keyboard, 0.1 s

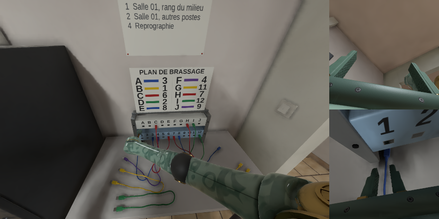R -169 617 497, -4 81 59, 100 0 7, 24. L -390 166 -78, 13 -99 6, 78 6 -63, 110. Base. Head -25 32. Camera 1467, 0 53 85, 100 0 0

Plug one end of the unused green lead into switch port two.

R> f2 w1
